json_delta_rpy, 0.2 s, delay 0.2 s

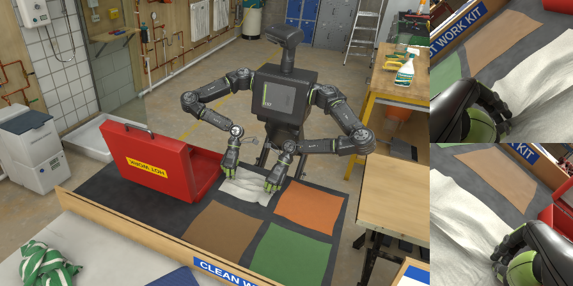R 416 -80 20, -1 6 -100, 99 10 0, 0, tips 16 42 122, 24 54 125, 6 53 123, -10 43 56, -22 41 51. L 418 109 20, 1 -10 -100, -100 9 -2, 0, tips 16 -39 123, 24 -55 126, 6 -53 124, -10 -43 56, -22 -42 51. Base. Camera 1471 407 996, -72 -40 -56, -49 87 1

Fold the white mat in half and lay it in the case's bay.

{"right": {"position": {"x": -0.4, "y": 0.1, "z": 8.0}}, "left": {"position": {"x": 0.4, "y": 0.1, "z": 8.0}, "index": {"index_x": -0.5, "index_y": 1.2, "index_z": 0.4}}}
